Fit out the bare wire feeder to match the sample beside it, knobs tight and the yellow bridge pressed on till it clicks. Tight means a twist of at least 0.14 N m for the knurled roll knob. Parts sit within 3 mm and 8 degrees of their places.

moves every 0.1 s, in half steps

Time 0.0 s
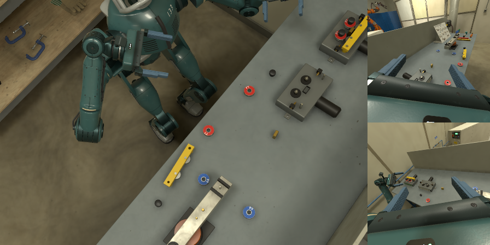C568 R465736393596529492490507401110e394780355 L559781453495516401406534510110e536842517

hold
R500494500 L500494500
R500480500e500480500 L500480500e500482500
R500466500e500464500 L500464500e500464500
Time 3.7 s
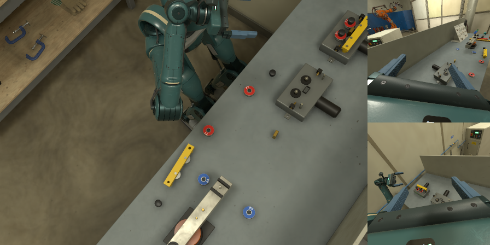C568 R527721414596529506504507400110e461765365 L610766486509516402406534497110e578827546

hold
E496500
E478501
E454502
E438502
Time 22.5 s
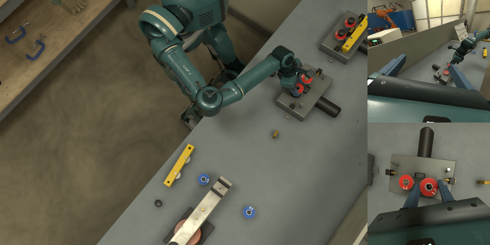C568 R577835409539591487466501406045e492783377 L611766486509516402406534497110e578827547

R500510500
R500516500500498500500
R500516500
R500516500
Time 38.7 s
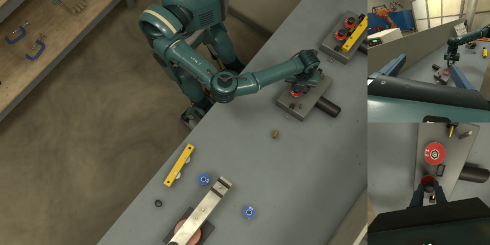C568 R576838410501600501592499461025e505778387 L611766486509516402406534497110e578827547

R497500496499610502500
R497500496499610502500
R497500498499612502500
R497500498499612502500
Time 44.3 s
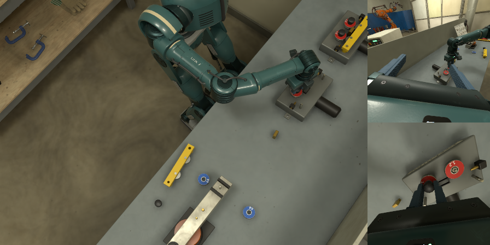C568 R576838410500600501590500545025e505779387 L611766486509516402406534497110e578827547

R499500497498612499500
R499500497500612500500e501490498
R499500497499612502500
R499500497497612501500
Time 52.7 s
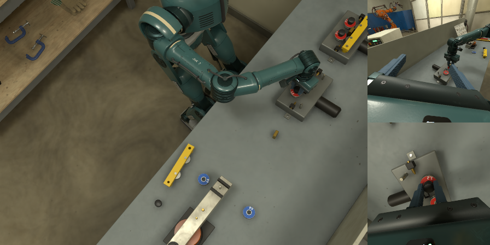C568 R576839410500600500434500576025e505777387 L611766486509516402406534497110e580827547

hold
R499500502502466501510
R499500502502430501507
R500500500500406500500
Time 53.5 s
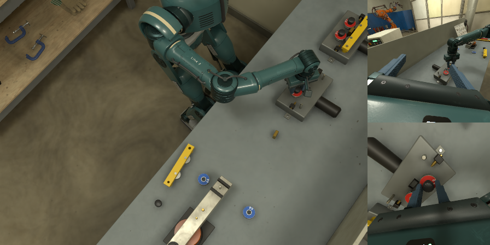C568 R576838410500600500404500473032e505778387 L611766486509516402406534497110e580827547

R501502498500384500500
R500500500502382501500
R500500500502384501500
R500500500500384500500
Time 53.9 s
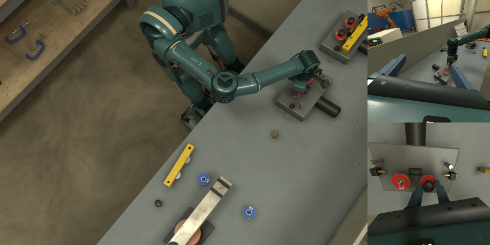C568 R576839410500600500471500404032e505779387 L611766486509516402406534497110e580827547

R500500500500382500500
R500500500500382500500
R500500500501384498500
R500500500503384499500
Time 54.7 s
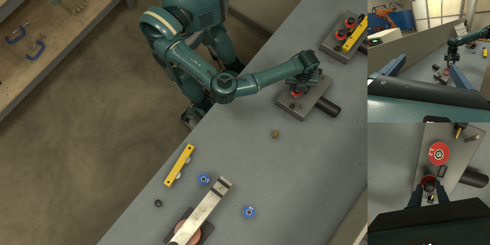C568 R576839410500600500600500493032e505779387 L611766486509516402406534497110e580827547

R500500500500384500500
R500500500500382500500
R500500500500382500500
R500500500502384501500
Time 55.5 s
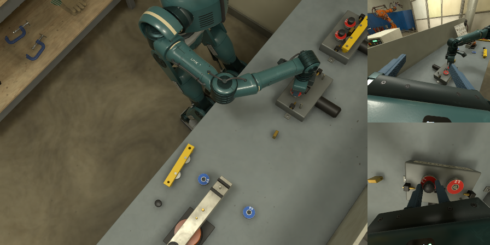C568 R576839410500600500533500595032e505780387 L611766486509516402406534497110e580827547

hold
R500500500500512500485
R500500500500528500500
R500500500500562500500
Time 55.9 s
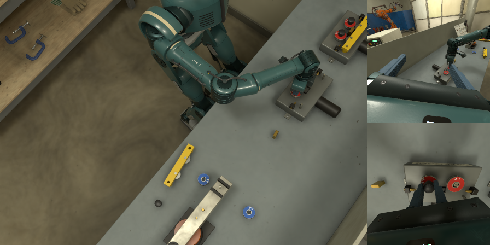C568 R576839410500600500548500588025e505780387 L611766486509516402406534497110e580827547

R501500498500596500500
R501500498500610500500e498494499
R501500498498612499500
R499500497498612499500
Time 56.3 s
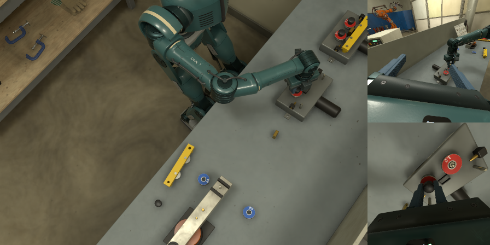C568 R576839410501600500597499524025e505779387 L611766486509516402406534497110e579827547

R499500497500612500500
R499500497499612502500
R499500497499612502500
R497500496499612502500
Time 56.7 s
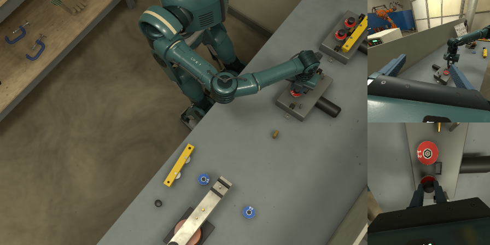C568 R576839410501600500582500442025e505779387 L611766486509516402406534497110e579827547

R497500498499612502500
R497500498499612502500
R497500498499610502500
R497500498499610502500
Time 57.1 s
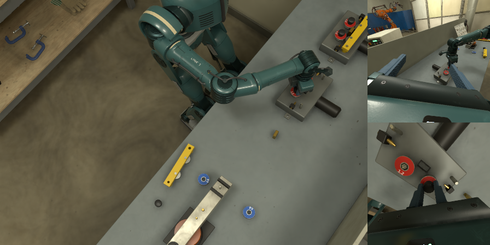C568 R576839410501600500511500401025e505779387 L611766486509516402406534497110e579827547

R497500498499612502500
R496500500499612502500e502492501
R496500500499612502500
R496500500499612502500
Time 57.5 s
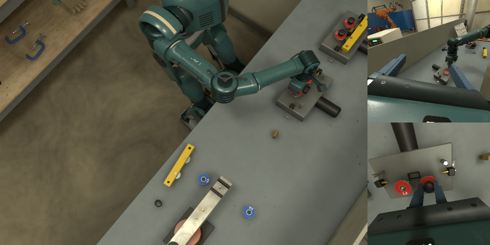C568 R576839410501600500432500427025e505778387 L611766486509516402406534497110e579827547

R496500500499612502500
R497500501501610503500
R497500501501610503500
R497500501499612502500
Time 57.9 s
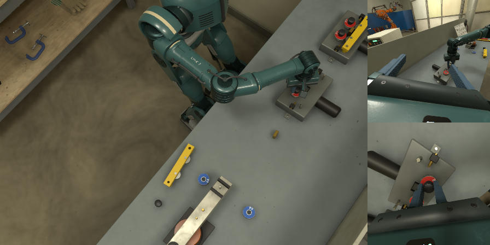C568 R576839410500600500400500503025e505778387 L611766486509516402406534497110e579827547

R497500501499614502500
R499500502499614502500
R497500501500606500500
R498500499500566500500
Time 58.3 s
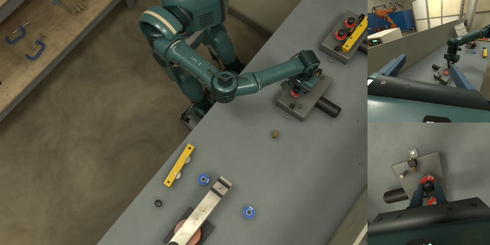C568 R576839410500600500430500572026e505778387 L611766486509516402406534497110e579827547

R497500501502526501500
R499500502
hold
R499500502500500500510
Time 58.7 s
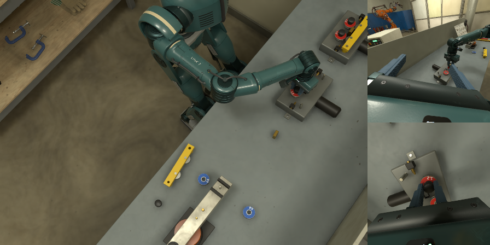C568 R576839410500600500434500575025e505778387 L611766486509516402406534497110e579827547

R499500502500500500507
R499498502
hold
hold
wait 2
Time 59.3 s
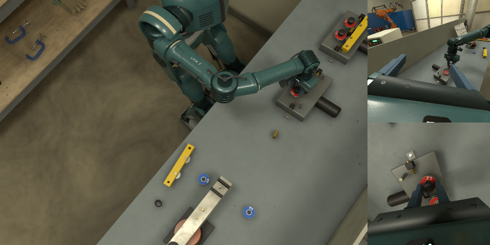C568 R576839410500600500434500575032e505778387 L611766486509516402406534497110e579827547

hold
R501480498
R496462495500496500513
R479462484500486500500
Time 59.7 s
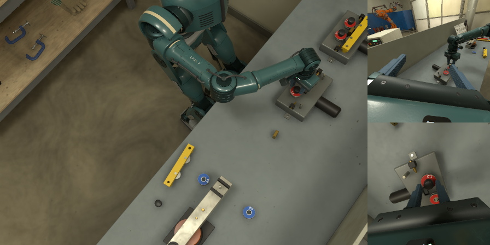C568 R575833409500600500432500573038e505776386 L611766486509516402406534497110e579827547

R458472468500476500500
R436482451500466500500
R420488437501458503500
R413492431501454503500
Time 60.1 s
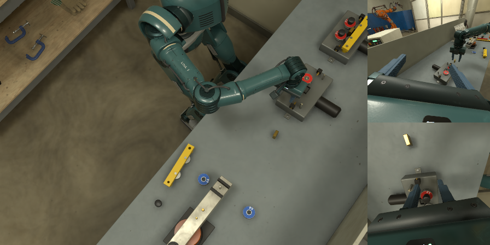C568 R560830398500600500414500552045e492774376 L611766486509516402406534497110e579827547

R410496431500452500500e406494450
R408498430500452500500e398492457
R407502429502452501500
R407504429501450503500
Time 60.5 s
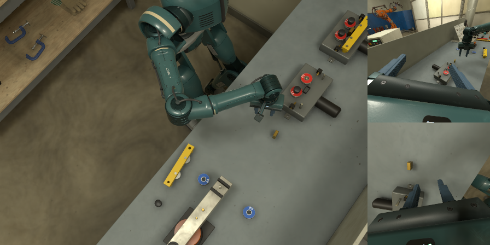C568 R539830382500600500401500517045e469773366 L611766486509516402406534497110e579827547

R409502429499450502500
R409504429500452500500
R409506429500452500500
R409508429499452502500
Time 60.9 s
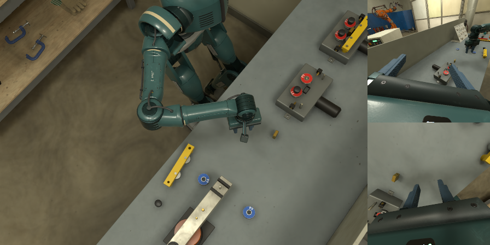C568 R519831366500600500402500480045e446775364 L611766486509516402406534497110e579827547

R408508430501452503500
R408508430502450501500
R408510430500450500500
R409510429499452502500e428502522
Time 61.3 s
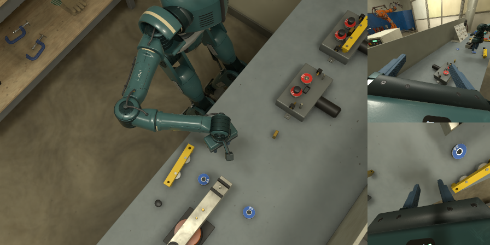C568 R498833351500600500416500445045e427777367 L610766486509516402406534497110e579827547

R409510429499452502500e436500524
R411512430500450500500e442500525
R410512431500450500500
R408512430500450500500
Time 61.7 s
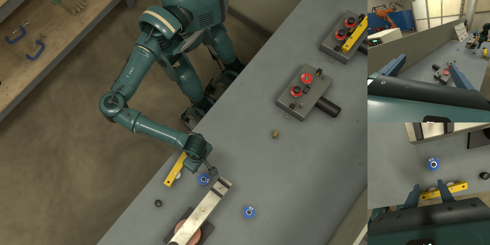C568 R478835336500600500442500418045e414777372 L611766486509516402406534497110e579827547

R409514429500450500500
R411516430500452500500
R410516431500452500500
R408518430499450502500
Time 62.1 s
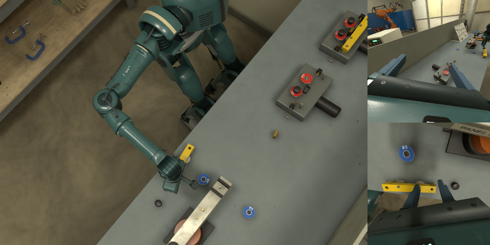C568 R457839320501600500476500403045e408778376 L611766486509516402406534497110e579827547

R412520432499450502500
R422522438500456500500
R435524448500464500500
R460528469499476502500
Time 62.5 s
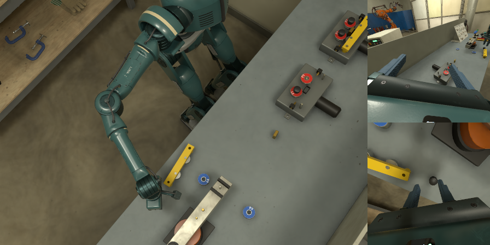C568 R441844308500600500506500400045e409778375 L611766486509516402406534497110e579827547

R484528487499488502500
R496518495
R500506500498498499500
hold
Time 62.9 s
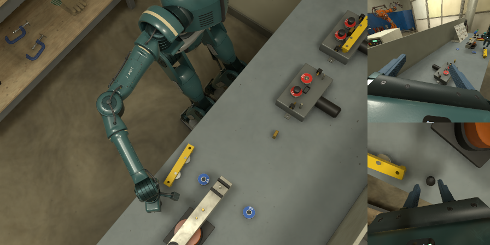C568 R440847307500600500510500400045e410779374 L611766486509516402406534497110e579827547

hold
R500500500
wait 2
R497512496
R498524492502500501500
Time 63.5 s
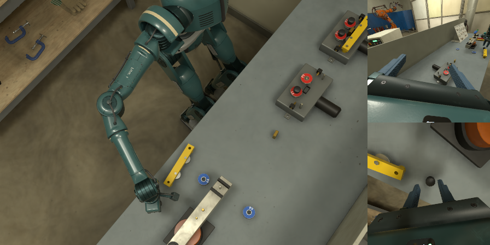C568 R439849306500600500510500400045e410779374 L611766486509516402406534497110e579827547

R499528493
R500528496500500500491
R498526499
R500520500500500500500
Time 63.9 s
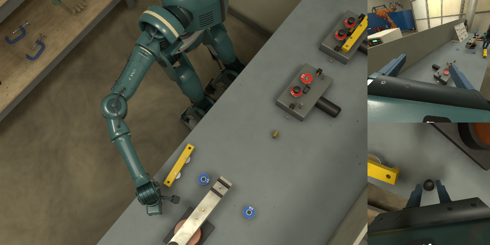C568 R439855305500600500510500400036e413781373 L611766486509516402406534497110e579827547

R500512500
hold
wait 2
R500500500500500500464
R500502500
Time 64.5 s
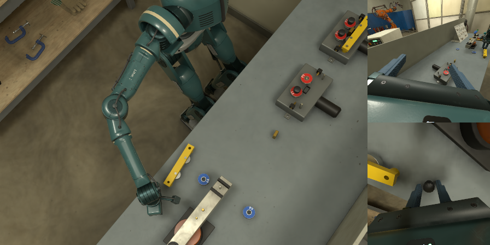C568 R439856305500600500510500400036e414781373 L611766486509516402406534497110e579827547

hold
hold
hold
R503480502500496500500
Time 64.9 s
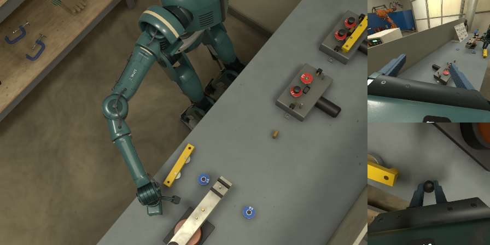C568 R439856305500600500510500400025e414781373 L611766486509516402406534497110e579827547

R511460509500488500500
R532452525500478500500
R555454542500468500500
R571460558500460500500
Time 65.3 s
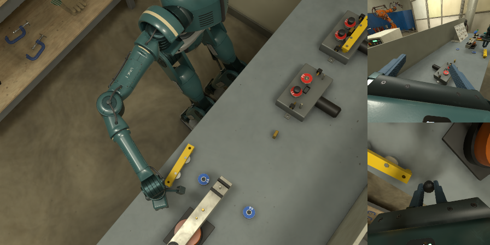C568 R446847311500600500526500403025e410779375 L611766486509516402406534497110e579827547

R584466567502454501500
R588470572503452499500
R590474573503452499500
R592476574503454499500
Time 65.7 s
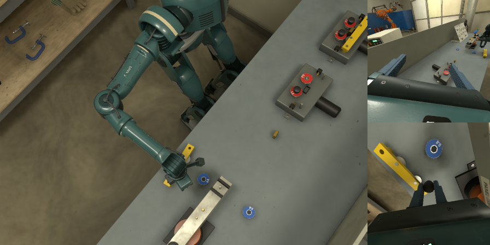C568 R465840326499600500558500419025e409778375 L611766486509516402406534497110e579827547

R594480573501454498500e529492484 Le500502500
R592482574500452500500
R592480574500452500500
R592484574503452499500
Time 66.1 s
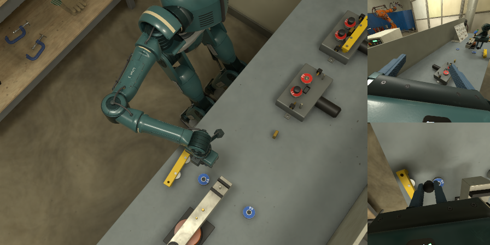C568 R486835343499600499584500445025e417777371 L611766486509516402406534497110e579827547

R592486574503454499500
R592488574502454501500
R592488574500452500500e578490479
R592488574501452498500e585486483
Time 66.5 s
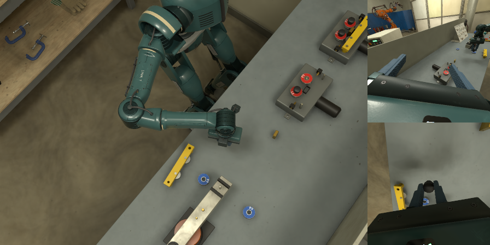C568 R504832357499600500597501474025e433776366 L611766486509516402406534497110e579827547

R592488574501454498500
R592490574500454500500
R592490574500452500500
R592490574501452498500
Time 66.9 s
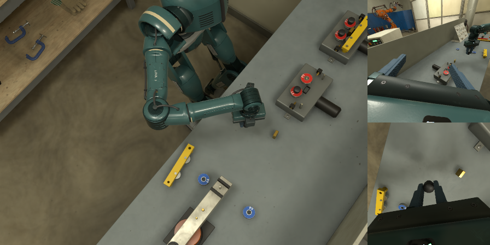C568 R527830375499600499599501516025e454774364 L611766486509516402406534497110e579827547

R592492574503454499500
R592494574501454498500e604490524
R593494575501452498500
R591494576500452500500
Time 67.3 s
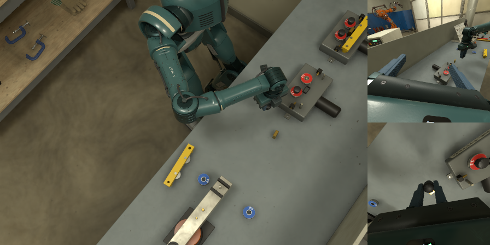C568 R545828390499600499589501546025e477772369 L611766486509516402406534497110e579827547

R591496576500454500500
R593496575501454498500
R593496575501452498500
R592500574499452497500
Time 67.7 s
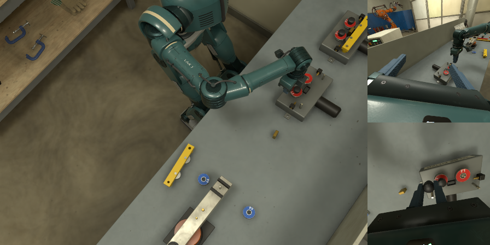C568 R569827409499600500563501578025e500773382 L611766486509516402406534497110e579827547

R589504570499454497500
R578506562501460498500
R562512548501468498500
R537522528499482497500
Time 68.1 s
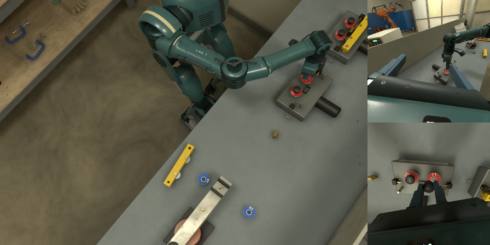C568 R586829423499600500536500593025e515774399 L611766486509516402406534497110e579827547

R516528509498492499500
R503520499
hold
hold
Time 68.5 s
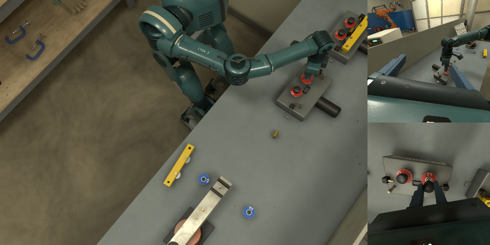C568 R588833424500600499532501595025e516776402 L611766486509516402406534497110e579827547

hold
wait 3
R500506500501500498500
R501510498
R499514497
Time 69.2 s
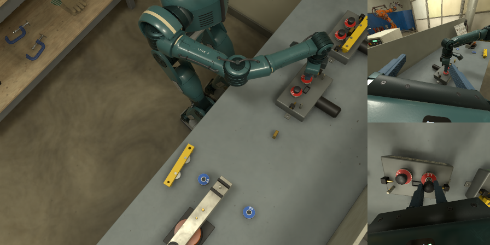C568 R588834424501600500532500595025e516777401 L611766486509516402406534497110e579827547

R498516499
R499516502
R500514500
R500512500
